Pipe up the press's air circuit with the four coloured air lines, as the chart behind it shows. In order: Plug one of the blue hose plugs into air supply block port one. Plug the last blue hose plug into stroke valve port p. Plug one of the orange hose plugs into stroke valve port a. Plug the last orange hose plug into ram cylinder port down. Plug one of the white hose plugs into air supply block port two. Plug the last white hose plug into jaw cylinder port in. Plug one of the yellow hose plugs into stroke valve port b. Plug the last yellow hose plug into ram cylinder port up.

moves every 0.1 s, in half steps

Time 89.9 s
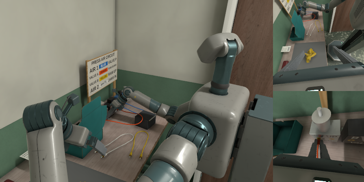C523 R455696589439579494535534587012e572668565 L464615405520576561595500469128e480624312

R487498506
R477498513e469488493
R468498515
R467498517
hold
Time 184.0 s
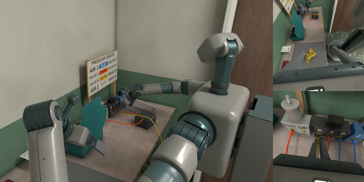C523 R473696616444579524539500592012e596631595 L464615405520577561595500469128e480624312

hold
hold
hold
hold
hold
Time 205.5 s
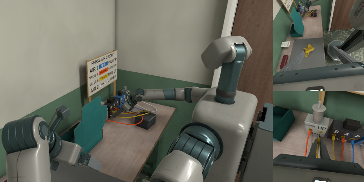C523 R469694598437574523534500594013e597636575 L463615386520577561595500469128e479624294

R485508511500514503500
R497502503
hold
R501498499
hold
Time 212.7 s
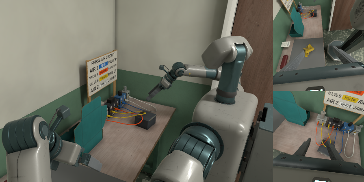C523 R527644577438577515522499597070e654601573 L463615386520577561595500469128e479624294

done
